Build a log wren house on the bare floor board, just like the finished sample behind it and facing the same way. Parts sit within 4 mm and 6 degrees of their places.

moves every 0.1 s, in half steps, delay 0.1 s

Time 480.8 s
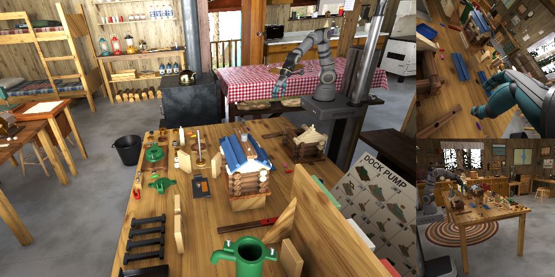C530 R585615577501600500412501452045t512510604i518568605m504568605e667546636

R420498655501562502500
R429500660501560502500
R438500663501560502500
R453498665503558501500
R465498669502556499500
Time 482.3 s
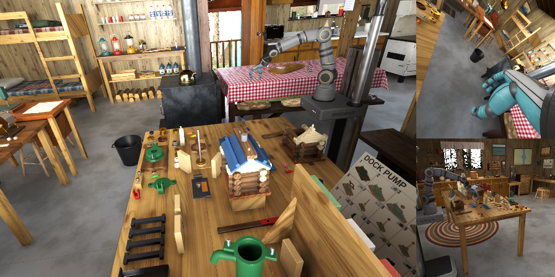C530 R575614672501600500420501561045t512510604i518568605m504568605e672545644

R559498662503568501500
R561500661503572501500
R563504660500576500500
R564510657502578499500
R560538642502572499500
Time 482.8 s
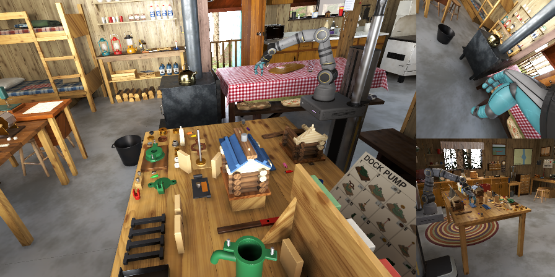C530 R588614703500600500458501591045t512510604i518568605m504568605e670547649

R552576617502560499500
R537608582502544499500
R520626548e457530542
R509622520e461528536
R503608507
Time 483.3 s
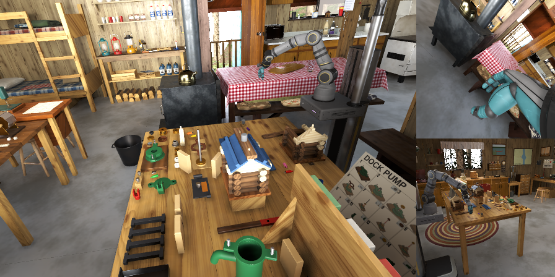C530 R595635720501600500486500599045t512510604i518568605m504568605e661552658

R502582499501502502500
R500550500
hold
R500506500500500500500
hold
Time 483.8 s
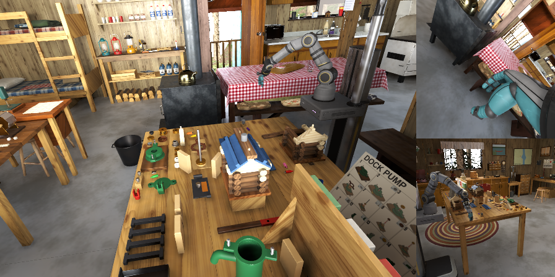C530 R595644720501600500487500599045t512510604i518568605m504568605e658555660

hold
hold
B495495501
B488488502
B485485503
B490490502
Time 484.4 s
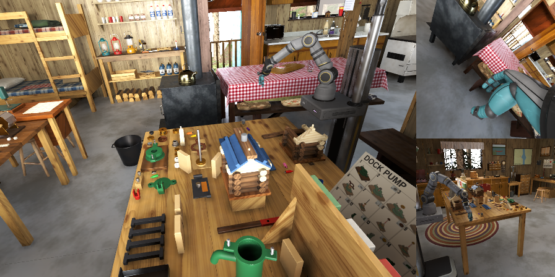C530 R598644723501600500486500599045t512510604i518568605m504568605e661555664

B491492501
B483487501
B470477501
B463471500
B464472500
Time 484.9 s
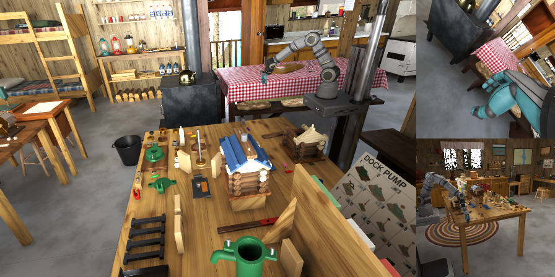C530 R608644733501600500486500599045t512510604i518568605m504568605e671555674

B473479500
B486489501
B496495503
B501495509
B501489516
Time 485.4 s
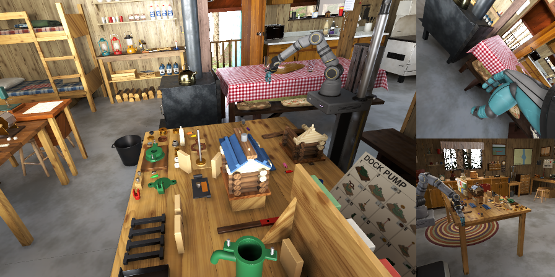C530 R612644738501600500484500599045t512510604i518568605m504568605e677555681

B500484524
B500479531
B501474538
B502469545
B502465552
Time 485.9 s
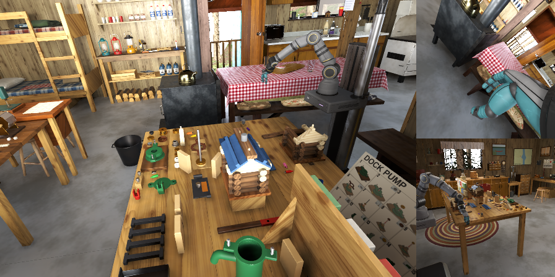C530 R602644737500600500474500596045t512510604i518568605m504568605e673555686

B502462558
B502458563
B503454568
B503451573
B504448578
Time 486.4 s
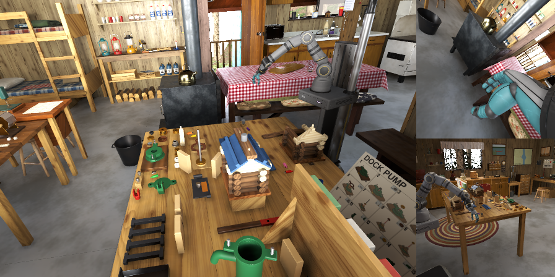C530 R582644729500600501452500588045t512510604i518568605m504568605e662555696

B504445581
B504443584
B504442586
B505441588
B505440590
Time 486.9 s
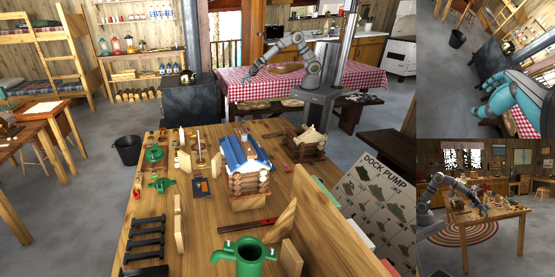C530 R558644711500600501426500568045t512510604i518568605m504568605e646555705

B505440590
B505440590
B505440589
B505441588
B505442586
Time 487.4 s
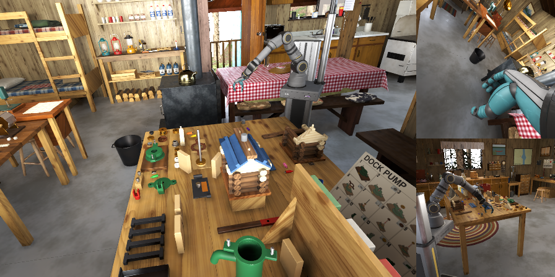C530 R542644689500600501410500544045t512510604i518568605m504568605e627555708

B504444584
B504446580
B504449576
B503452572
B503455568
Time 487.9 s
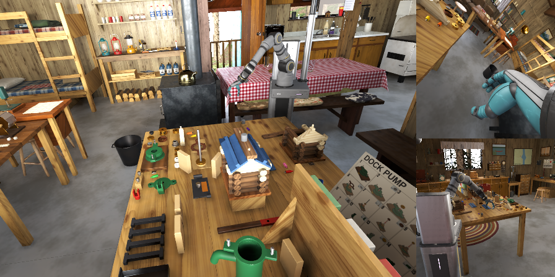C530 R534644664500600501402500517045t512510604i518568605m504568605e610555706

B502458562
B502462556
B502466550
B502471544
B501475537
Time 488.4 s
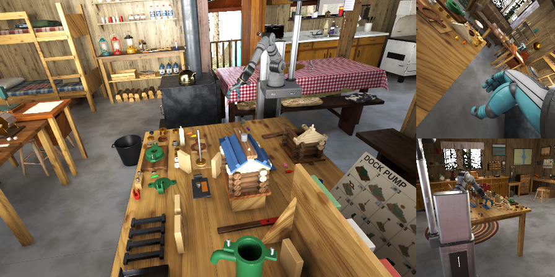C530 R532644645500600501400500498045t512510604i518568605m504568605e598555701

B500480530
B500485523
B500490515
B500495507
B501496502
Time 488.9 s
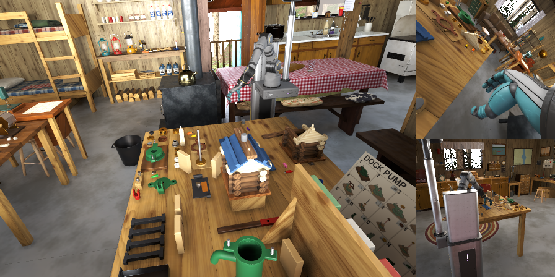C530 R532644639500600501400500491045t512510604i518568605m504568605e595555699

B502490500
B504479500
B505469500
B507460500
B508452500
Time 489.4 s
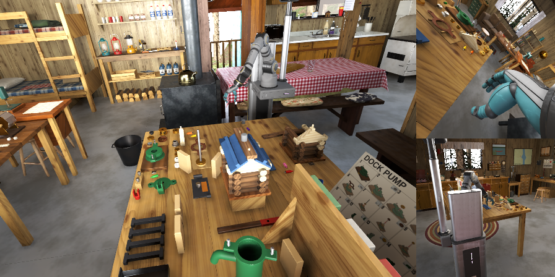C530 R521644636500600501400500490045t512510604i518568605m504568605e583555696

B510444501
B511438501
B512433501
B512430500
B513428500
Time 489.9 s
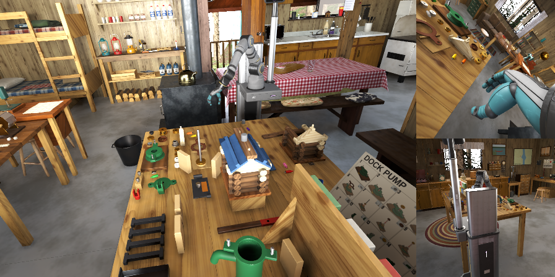C530 R490644627500600501400500490045t512510604i518568605m504568605e552555688

B513428500
B513429501
B512432501
B511437501
B510443500
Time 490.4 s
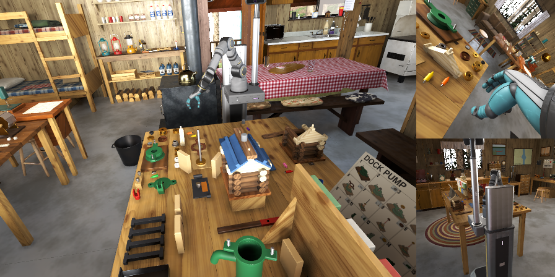C530 R453644617500600501401500490045t512510604i518568605m504568605e517555679

B509450500
B507458501
B506467501
B504477500
B502488500
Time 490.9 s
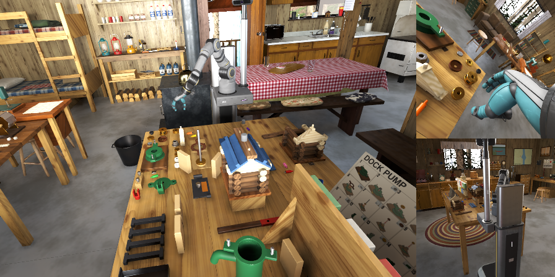C530 R436644612500600501401500490045t512510604i518568605m504568605e498555673

hold
hold
hold
hold
B501500500
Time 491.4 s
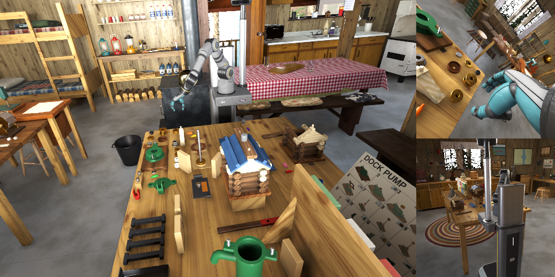C530 R435644612500600501401500490045t512510604i518568605m504568605e497555673

B509500502
B524499505
B540498508
B551498510
B554498511
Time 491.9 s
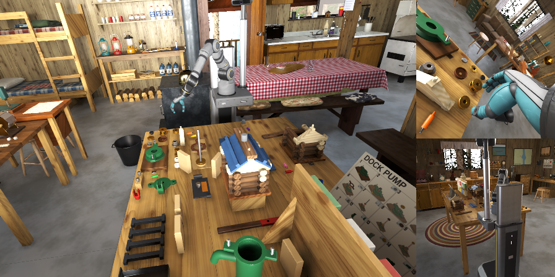C530 R439644593500600501401500487045t512510604i518568605m504568605e498555659

B549498510
B537498508
B520499504
hold
hold
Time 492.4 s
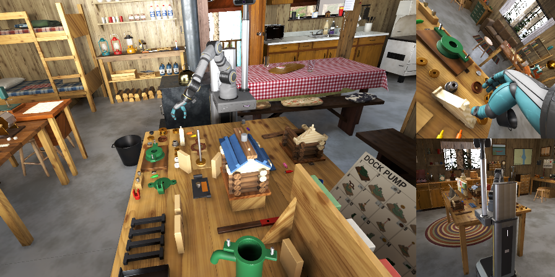C530 R442644579500600501401500486045t512510604i518568605m504568605e501555643

hold
hold
hold
hold
R499520498
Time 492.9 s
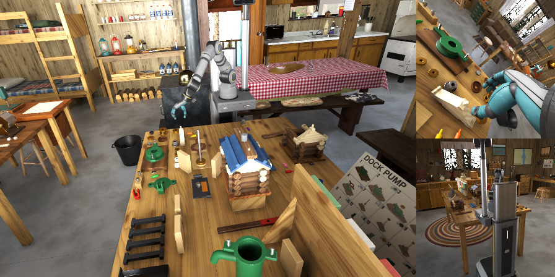C530 R442644579500600501401500486045t512510604i518568605m504568605e501555643

R497544497
R496574495
R496592495499502498500
R497600497
R499596498
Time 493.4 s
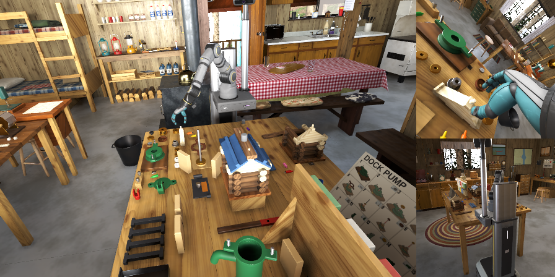C530 R441659579501600500401501487045t512510604i518568605m504568605e498560637

R500582500
R500564500
R500540500
hold
hold
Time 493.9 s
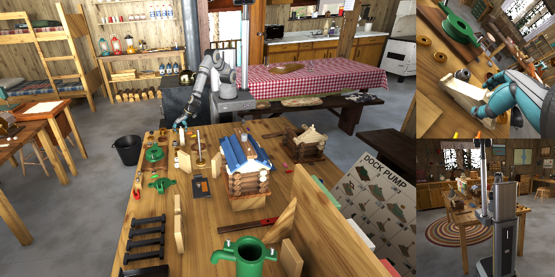C530 R441669579501600500401501487045t512510604i518568605m504568605e497566631

hold
hold
hold
hold
R501500497
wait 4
Rt500506500i500495500m500495500
hold
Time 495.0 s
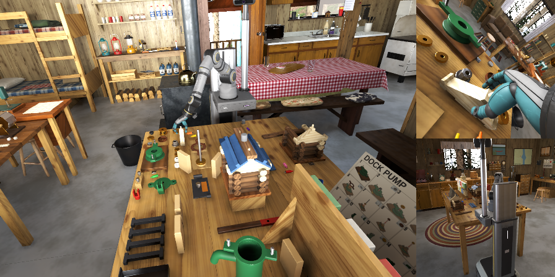C530 R441669578501600500401501487044t513511604i518567605m504568605e497566630

Ri500495500m500495500
Rt500505500i500495500m500495500
Rt500504500i500495500m500495500
Rt500504500i500495500m500495500
Rt500504500i500495500m500495500
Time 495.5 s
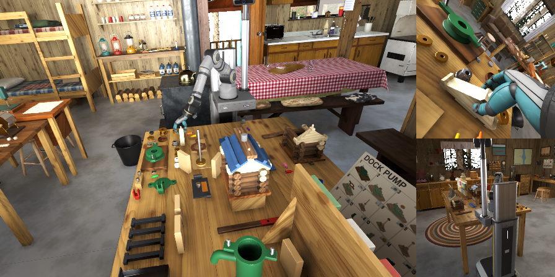C530 R441669578501600500401501487028t513518605i518559605m504559605e497566630

Rt500504500i500495500m500495500
Rt500504500i500495500m500495500
Rt500504499i500497499m500499499
Rt501512497i500493498m500497499
Rt502520494i499489496m500495497
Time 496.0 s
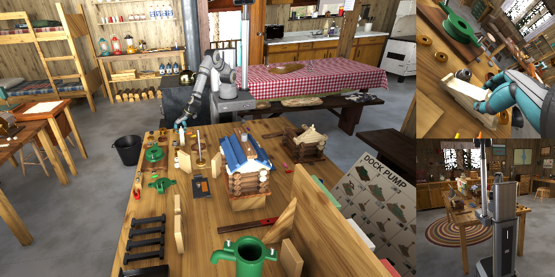C530 R441669578501600500401501487024t513520605i518556605m504556605e497566630

R500488500t502521494i499488496m500494498
R501466502t502521494i499486496m500492498
R500436500
R500408500e507456547
R502384499m500493497e511450558
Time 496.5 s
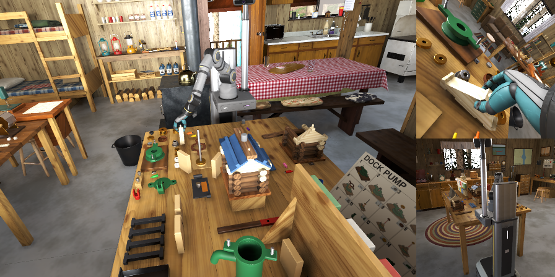C530 R441662578500600500401500487022t513521604i517556605m503556606e497562634

R503362501
R514348498500496500500
R536344493500490500500
R574366486500480500500
R614406478500470500500
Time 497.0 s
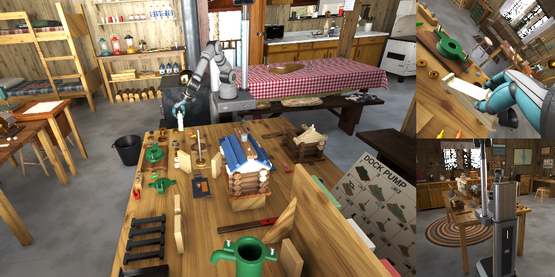C530 R444636578500600500401500484021t513521605i517555606m503556605e504551647

R645446469502462499500
R662476462502458499500
R668490455502456499500
R668498451500454500500
R668498451500454500500
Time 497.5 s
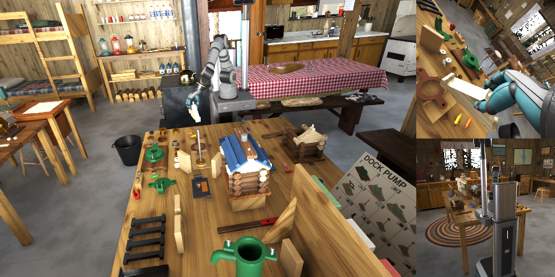C530 R472627571500600500409500459021t513521605i517555605m503556605e515546653

R669500453500456500500t501520493
R670500456500456500500
R672500465500456500500
R672500471499454498500
R673498477501454497500e514502487
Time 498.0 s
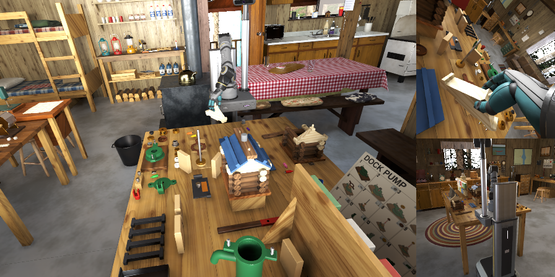C530 R505627562499600500425499434021t513521604i517555605m503556605e520546652

R673498479501454497500e511506480
R673498477500454500500
R673500477500454500500
R674500475500454500500
R673500473499454498500
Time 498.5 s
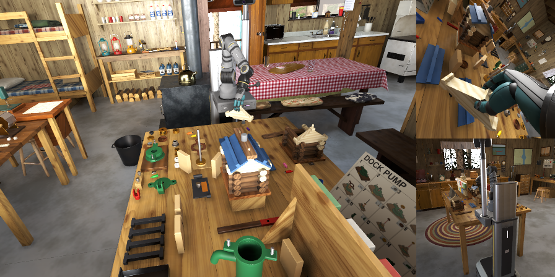C530 R539627558499600500449500414021t513521604i517555606m503556605e523548647

R672498471499454498500
R671498469499454498500
R671498467499454498500
R671500467499454498500e544558425
R670500465499454498500
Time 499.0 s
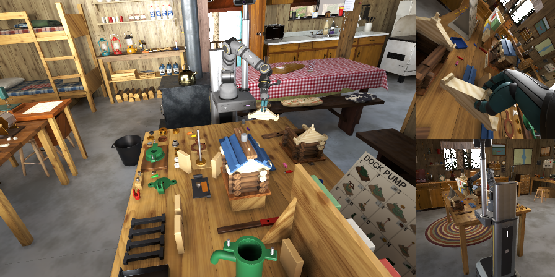C530 R573627552499600500478500402021t513521604i517555606m503556605e530556633

R664500468499456498500
R652502469499460498500
R634508472497464499500
R612516477497470499500t500520494
R582526483497476499500
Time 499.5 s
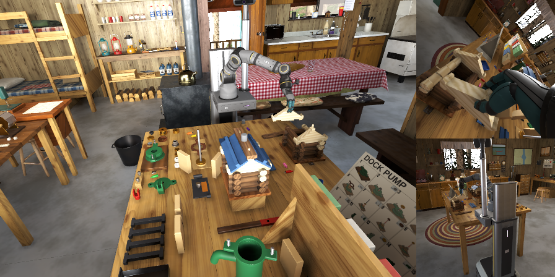C530 R604628546500600500506500400021t513522604i517555606m503556605e542570622

R549534488
R521532493
hold
R500510500
hold
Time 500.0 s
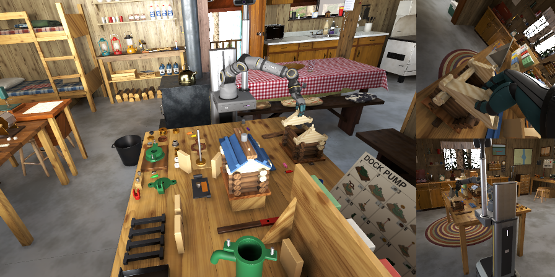C530 R613634544500600499514499401022t511521604i517555605m503556605e547576620

hold
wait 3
R497496499t503520494m501492497
hold
hold
hold
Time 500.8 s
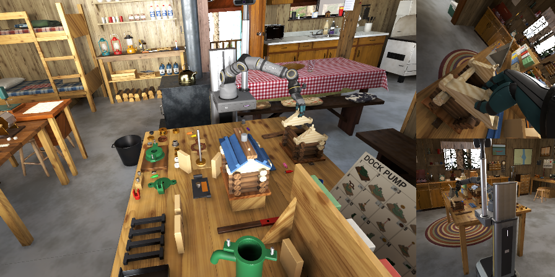C530 R613634544500600499514499401022t512521604i517555605m504556605e547576620

R501508497502502499500
R505518496501504497500
R506528493503506497500
R506530493501506497500
R504526494501506497500
R503522497
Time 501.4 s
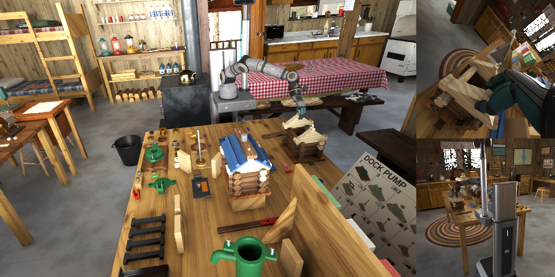C530 R614638543502600500511500401022t512521604i517555605m504556605e549579619

R500518500
R498514501
R498510501
hold
hold
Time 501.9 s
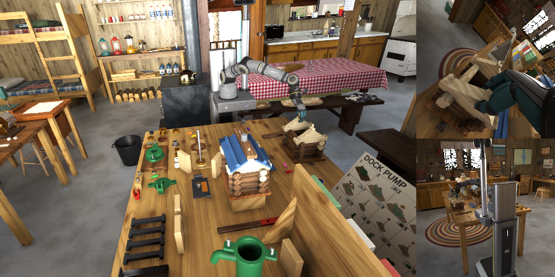C530 R614641543502600500510500400022t512521604i517555605m504556605e549580619

hold
R497500499t503516496i500490497m500494498
Rt501505499i500497499m500498499
Rt500499500i500501500m500501500
Rm500502500
Rt500499500i500502500m500502500
Rt500498500i500503500m500503500
Rt500495500i500507500m500505500
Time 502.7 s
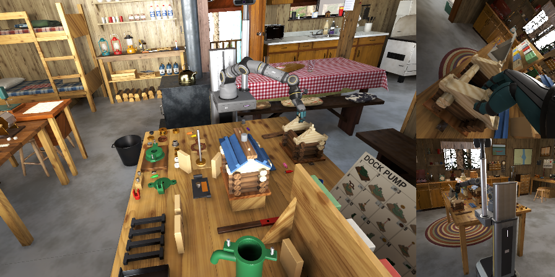C530 R614641543502600500510500400026t512519604i518557606m504558605e549580619

Ri500505500
Rt501498500
Rt501500500
R498496501t501501500
R498476501
R494454500
